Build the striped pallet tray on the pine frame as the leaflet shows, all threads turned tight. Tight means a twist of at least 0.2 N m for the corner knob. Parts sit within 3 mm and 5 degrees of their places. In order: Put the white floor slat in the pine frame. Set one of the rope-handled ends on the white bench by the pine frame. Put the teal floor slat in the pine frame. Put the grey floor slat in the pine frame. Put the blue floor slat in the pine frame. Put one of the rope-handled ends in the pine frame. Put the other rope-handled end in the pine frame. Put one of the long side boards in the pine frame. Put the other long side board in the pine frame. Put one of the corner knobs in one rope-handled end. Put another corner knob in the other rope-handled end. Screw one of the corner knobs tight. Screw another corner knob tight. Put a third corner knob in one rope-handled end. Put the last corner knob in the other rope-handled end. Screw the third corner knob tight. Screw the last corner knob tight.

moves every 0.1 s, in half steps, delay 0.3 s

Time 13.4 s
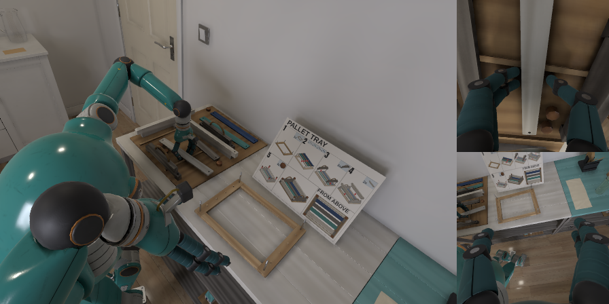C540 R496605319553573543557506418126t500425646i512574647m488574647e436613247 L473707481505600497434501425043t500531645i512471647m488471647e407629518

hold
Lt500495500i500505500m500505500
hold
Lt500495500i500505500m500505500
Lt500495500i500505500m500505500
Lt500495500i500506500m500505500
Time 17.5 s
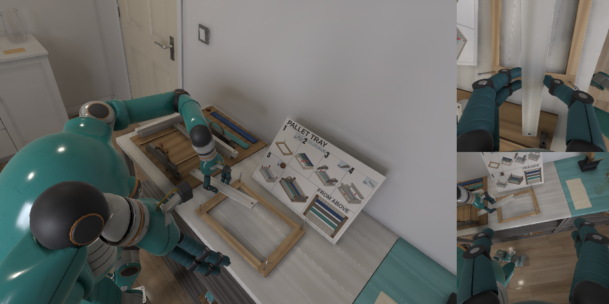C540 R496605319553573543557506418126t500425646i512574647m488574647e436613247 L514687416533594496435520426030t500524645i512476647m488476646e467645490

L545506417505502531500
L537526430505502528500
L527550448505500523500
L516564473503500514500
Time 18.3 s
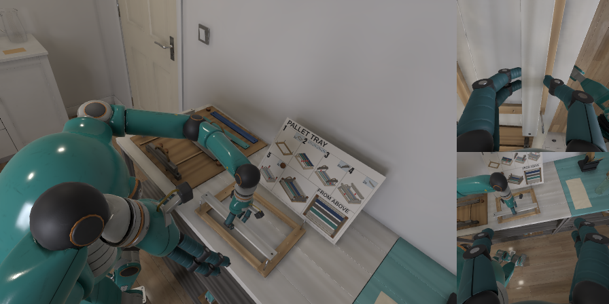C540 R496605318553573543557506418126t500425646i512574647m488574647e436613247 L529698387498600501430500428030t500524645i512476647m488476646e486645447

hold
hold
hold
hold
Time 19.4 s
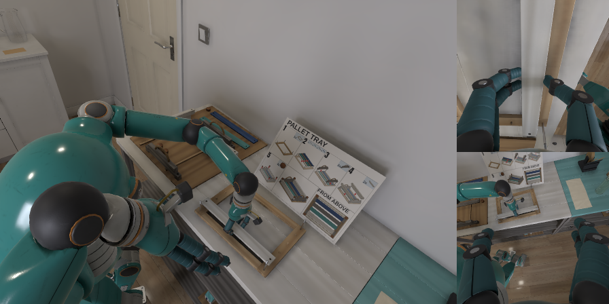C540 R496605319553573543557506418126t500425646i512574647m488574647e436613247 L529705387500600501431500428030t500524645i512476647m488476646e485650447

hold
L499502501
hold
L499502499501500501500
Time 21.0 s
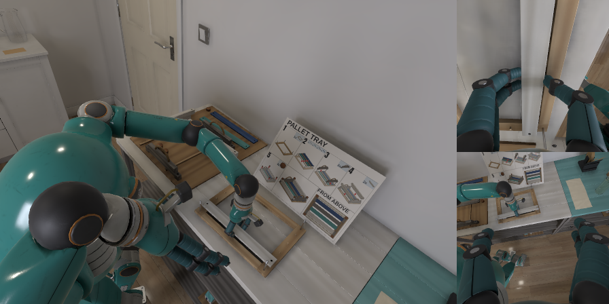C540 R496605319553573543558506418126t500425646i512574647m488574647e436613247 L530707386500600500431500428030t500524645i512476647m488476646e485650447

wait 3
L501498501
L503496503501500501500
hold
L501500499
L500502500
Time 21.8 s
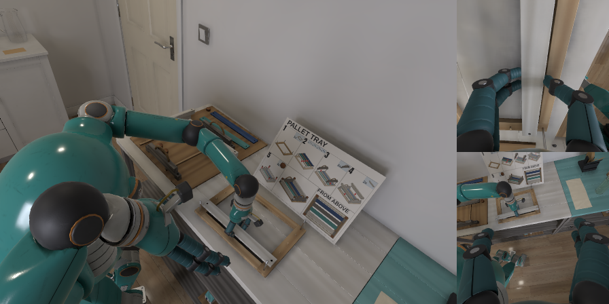C540 R496605319553573543557506418126t500425646i512574647m488574647e436613247 L530707386500600500431501428030t500524645i512476647m488476646e485650447

L497502503501500501500
L497502503
L499502499
L500504497
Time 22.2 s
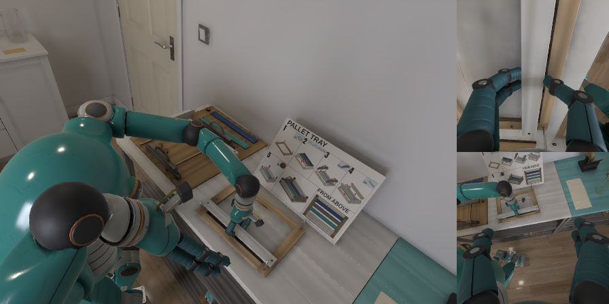C540 R496605319553573543557506418126t500425646i512574647m488574647e436613247 L530707387500600501431501428030t500524645i512476647m488476646e486650446

L503504497
L501506499
L500508500
L501508501
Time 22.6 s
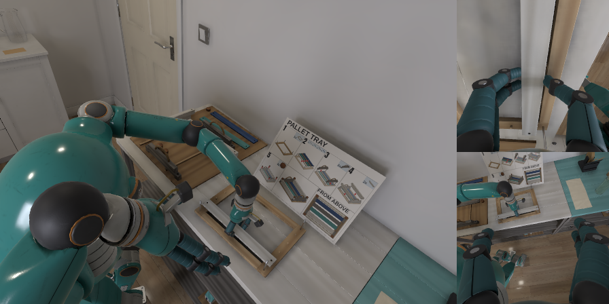C540 R496605319553573543558506418126t500425646i512574647m488574647e436613247 L530707387499600502431501428030t500524645i512476647m488476646e486650446

L500500500
hold
hold
hold
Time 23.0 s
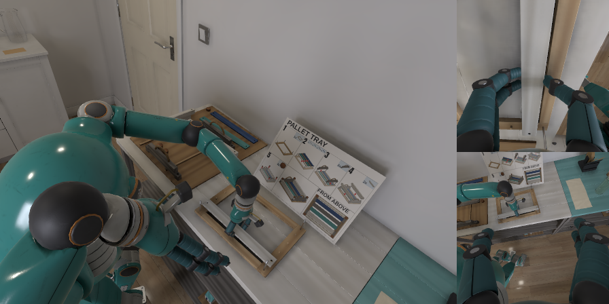C540 R496605319553573543557506418126t500425646i512574647m488574647e436613247 L530707386499600501431500428030t500524645i512476647m488476646e486650446

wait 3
L500498500
L501494501499500499500t500486496i500514496m500513496
hold
L503500500
L500504500
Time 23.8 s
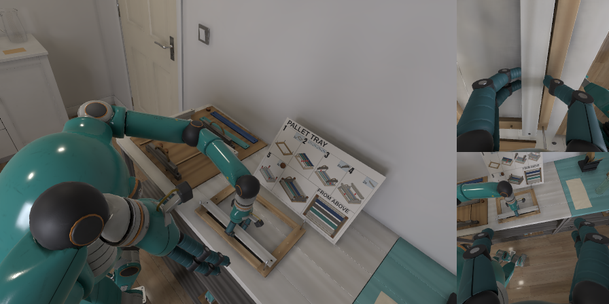C540 R496605319553573543557506418126t500425646i512574647m488574647e436613247 L530707386499600502431500428030t500524645i512476647m488476646e486650446

L497504503
L496502501
L497502497501500501500
L499502496
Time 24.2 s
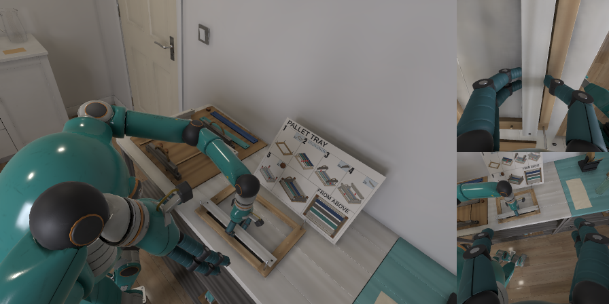C540 R496605319553573543557506418126t500425646i512574647m488574647e436613247 L530707387500600501431500428030t500525645i512477647m488477646e486650446

L501504496
L503506500
L501508501
L503508503499500499500
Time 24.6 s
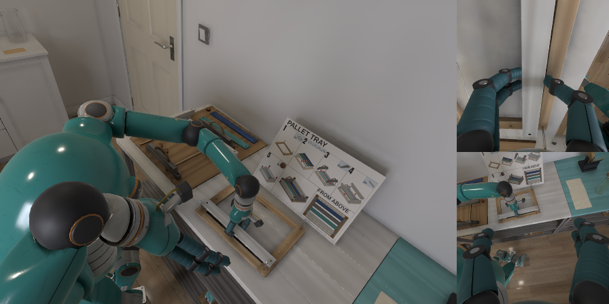C540 R496605319553573543558506418126t500425646i512574647m488574647e436613247 L530707386499600501431500428030t500525645i512477647m488477646e486650446

L500500500500500500500
L499502499
hold
hold
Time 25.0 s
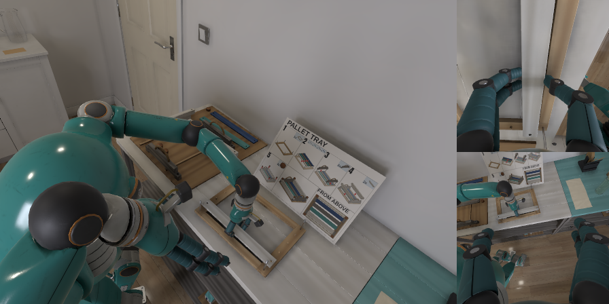C540 R496605319553573543557506418126t500425646i512574647m488574647e436613247 L530707386499600500431499428030t500525645i512477647m488477646e485650446

hold
hold
L499496501499500496500
L500492503499500493500
L500492503499500496500
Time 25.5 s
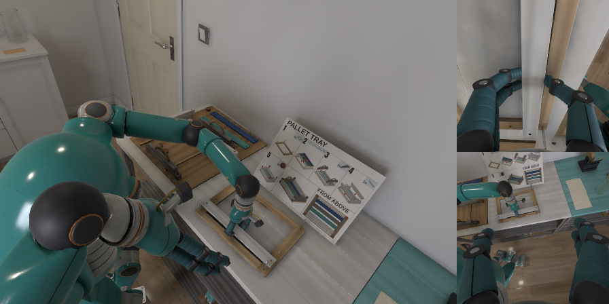C540 R496605319553573543557506418126t500425646i512574647m488574647e436613247 L530707386499600501431500428030t500525645i512477647m488477646e486650446

hold
hold
hold
hold
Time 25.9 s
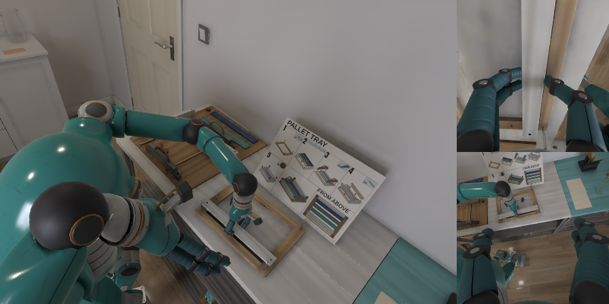C540 R496605319553573543557506418126t500425646i512574647m488574647e436613247 L530706387502600500431501428030t500525645i512477647m488477646e485650448

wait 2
L501500501
L503500500
L504502501500500503500
L506504500
L503504500
L496502501
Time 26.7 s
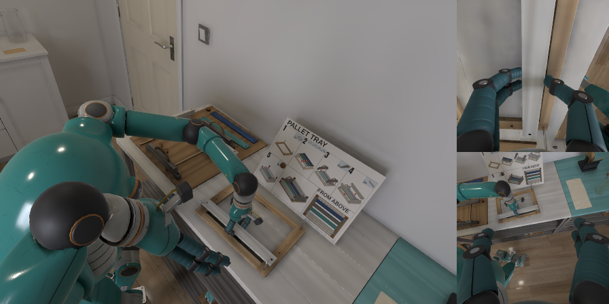C540 R496605319553573543557506418126t500425646i512574647m488574647e436613247 L530706387501600500431501428030t500525645i512477647m488477646e485650448

L494502503
L496502499
L499502496
L501502496
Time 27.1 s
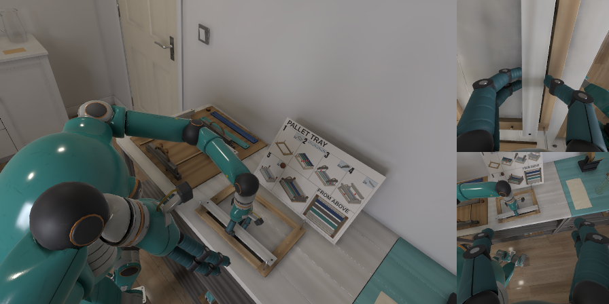C540 R496605319553573543557506418126t500425646i512574647m488574647e436613247 L530707387501600500431500428030t500525645i512477647m488477646e485650447

L504504499
L501504501
L500506503
L501506504
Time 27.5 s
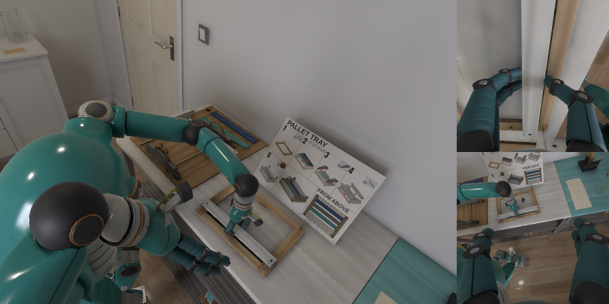C540 R496605319553573543557506418126t500425646i512574647m488574647e436613247 L530707386500600500431500428030t500525645i512477647m488477646e485650447

L501508504
L499508501500500497500
L500500500500500500500
hold
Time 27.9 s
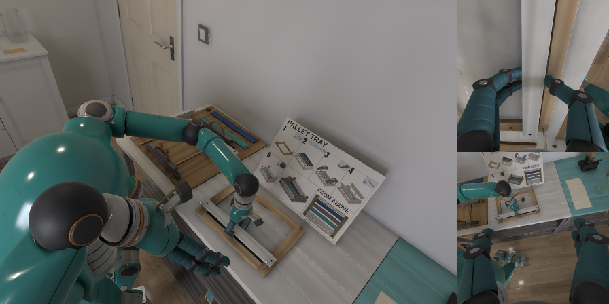C540 R496605318553573543557506418126t500425646i512574647m488574647e436613247 L530707387500600499431500428031t500525645i512477647m488477646e485650447

Lt500484495i500512496m500511497
L500500500
hold
hold
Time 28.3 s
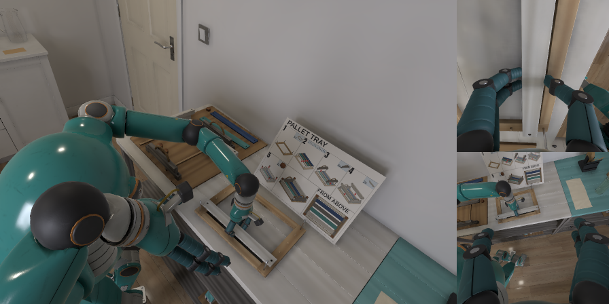C540 R496605319553573543557506418126t500425646i512574647m488574647e436613247 L530707387500600499431499428030t500525645i512477647m488477646e485650447

L500502500499500501500
L500502500496500504500
L500502503493500504500
L500502503494500503500
L501502501496500504500
L500502500496500504500
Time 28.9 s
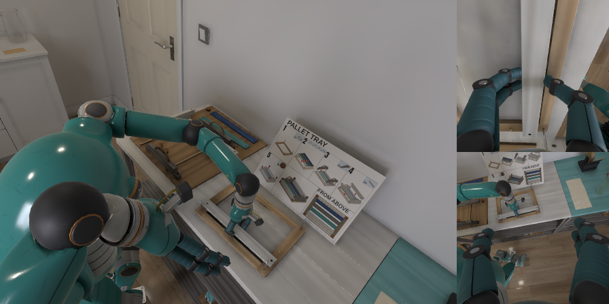C540 R496605319553573543557506418126t500425646i512574647m488574647e436613247 L530707387499600498431497428030t500524645i512477647m488477646e485651447

L500502500494500503500
L501502501
hold
hold
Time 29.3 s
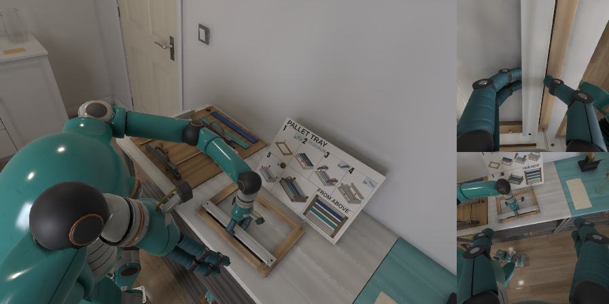C540 R496605319553573543557506418126t500425646i512574647m488574647e436613247 L530707387496600494431492428030t500524645i512477647m488477646e485652448

L500502500500500500500
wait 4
L501502501499500501500
hold
L501500501500498503500
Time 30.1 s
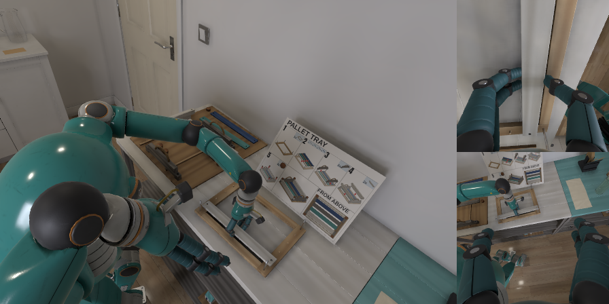C540 R496605319553573543557506418126t500425646i512574647m488574647e436613247 L530708387495600492431490428030t500524645i512477647m488477646e485652449

L501500501499498504500
L503502500
L501502499497500503500
hold
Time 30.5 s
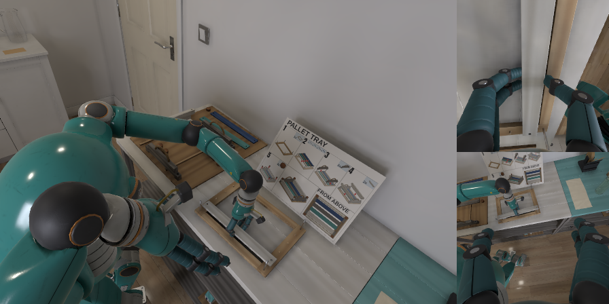C540 R496605319553573543557506418126t500425646i512574647m488574647e436613247 L530708387493599491431489428030t500524645i512477646m488477646e485652449

L500500500
L500500500501500501500
hold
hold
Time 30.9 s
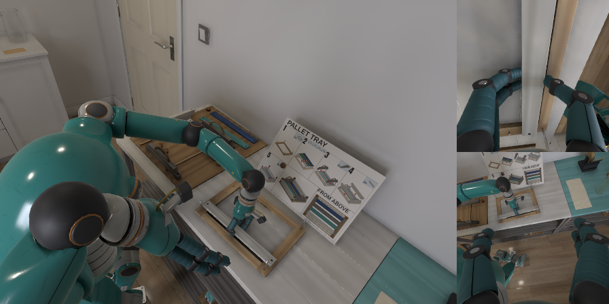C540 R496605319553573543557506418126t500425646i512574647m488574647e436613247 L531708387491599489432486428030t500524645i512477646m488477646e485653448

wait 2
Lt500492498i500506499m500506499
Lt500501500i500501500m500501500
Lt500502500i500499500m500499500
Lt500503500i500497500m500497500
Lt500503500i500496500m500496500
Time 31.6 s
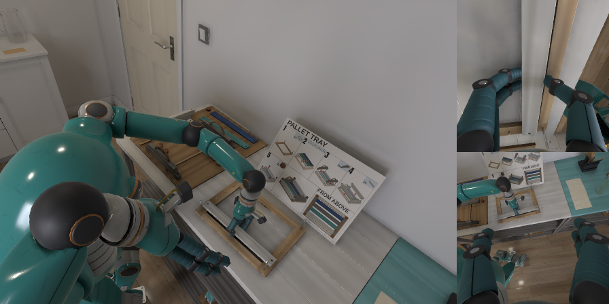C540 R496605319553573543557506418126t500425646i512574647m488574647e436613247 L531708387490599490432486428031t500525645i512477647m488476646e485652448

hold
Li500497500
hold
Lm500499500
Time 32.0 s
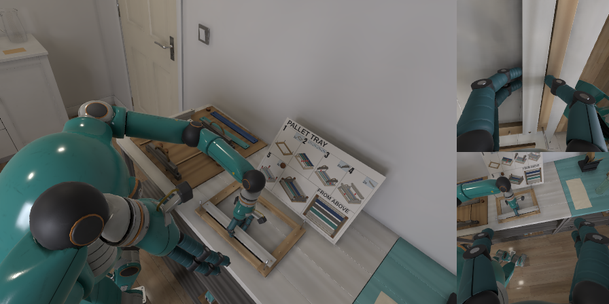C540 R496605319553573543557506418126t500425646i512574647m488574647e436613247 L531708387490599490432486428037t500528646i512474647m488474647e485652448

hold
L500488503
L501468504
L500456514500492494500
L494454528502482487500
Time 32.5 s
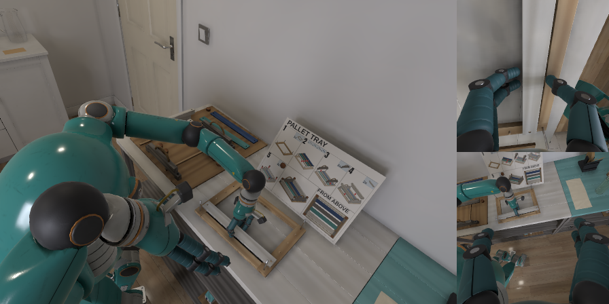C540 R496605319553573543557506418126t500425646i512574647m488574647e436613247 L530708387490599490432486428041t500530646i512471647m488472647e485652448

L491462540500474483500
L490474541500472483500
L488484542500470483500
L487484544499468482500
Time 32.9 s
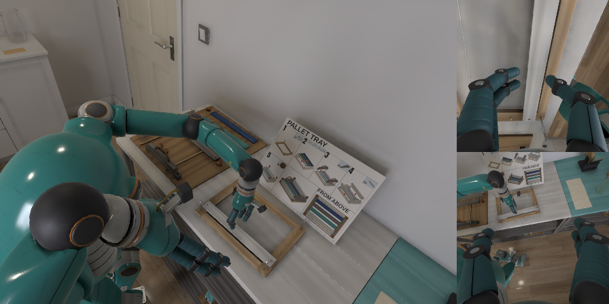C540 R496605318553573543558506418126t500425646i512574647m488574647e436613247 L530698391498599490438491422041t500530646i512471647m488471647e485648454

L488484545497468483500
L488486545497470483500
L488484548496470484500
L488484548494468486500
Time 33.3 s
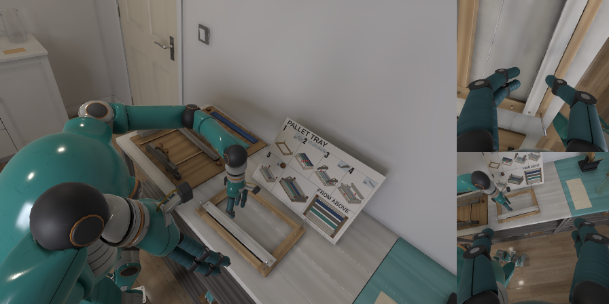C540 R496605319553573543558506418126t500425646i512574647m488574647e436613247 L528694401515598490457497410041t500530646i512471647m488471647e480647468

L488484548494468486500
L488484548493468487500
L488484551493466490500
L490486552493466493500
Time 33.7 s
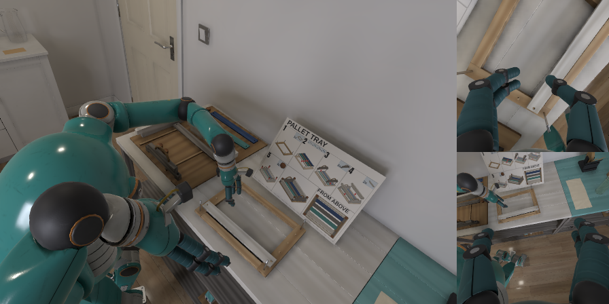C540 R496605319553573543558506418126t500425646i512574647m488574647e436613247 L526691412529595492480497402041t500530646i512471647m488471647e474647480

L490486552493466493500
L488486554492466494500
L488488554492466497500
L488488554492466497500
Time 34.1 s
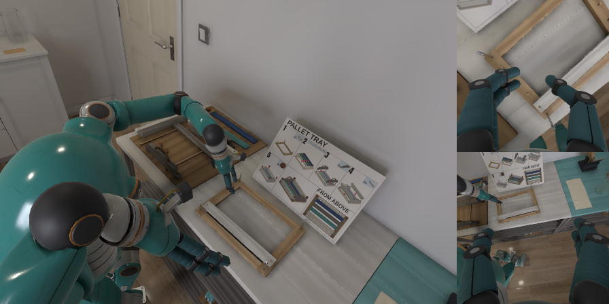C540 R496605319553573543558506418126t500425646i512574647m488574647e436613247 L524687423538592495505492400041t500530646i512471647m488471647e467647490

L488488554490466498500
L488488554492464500500
L488488554492464500500
L490490552492466500500
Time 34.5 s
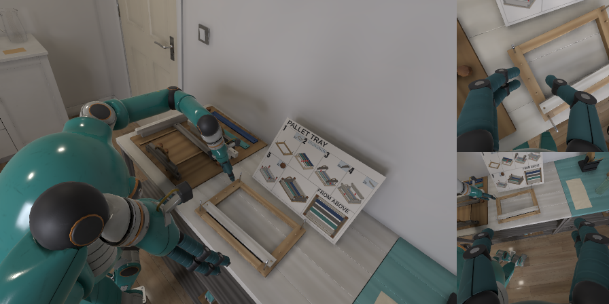C540 R496605319553573543558506418126t500425646i512574647m488574647e436613247 L521684435541591498531484406041t500530646i512471647m488471647e459646498

L490490552492466500500
L488492554492466500500
L490492555492466500500
L488492554492466500500
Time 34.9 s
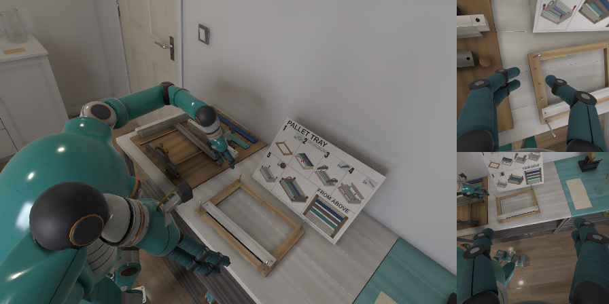C540 R496605319553573543558506418126t500425646i512574647m488574647e436613247 L519682447541591503554478419041t500530646i512471647m488471647e452645504

L488490554490466498500
L490492555492464497500
L491494554493464499500
L490492552493466499500
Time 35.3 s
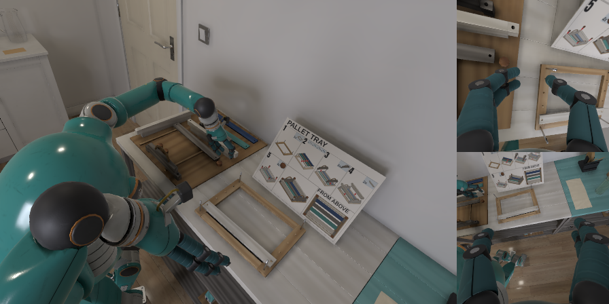C540 R496605319553573543558506418126t500425646i512574647m488574647e436613247 L517680459540591507573473438041t500530646i512471647m488471647e444643508

L488492554492466497500
L488494554492466497500
L490496555492466500500
L491496554492466500500
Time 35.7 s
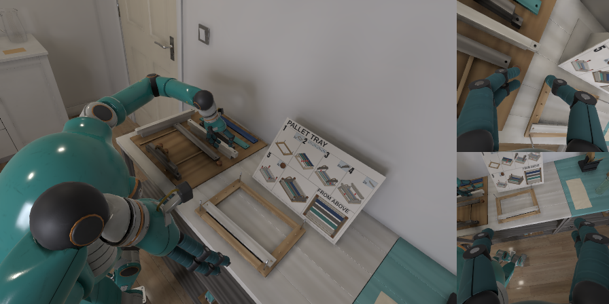C540 R496605319553573543558506418126t500425646i512574647m488574647e436613247 L515678472539591512587468462041t500530646i512471647m488471647e437642512

L490496552492464500500
L490496552490464501500
L490498555491466503500
L490500552491466503500
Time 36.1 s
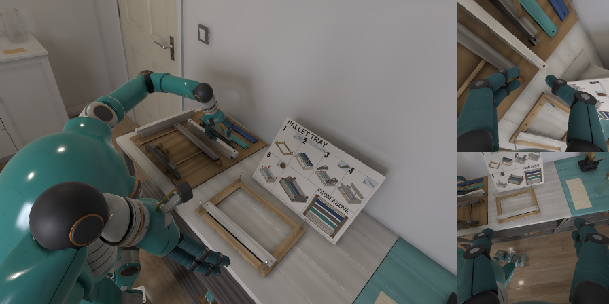C540 R496605319553573543558506418126t500425646i512574647m488574647e436613247 L512677484536592515593465488041t500530646i512471647m488471647e430640515

L490500552491466503500
L491502554491466503500
L490502552491464503500
L490502552493464501500
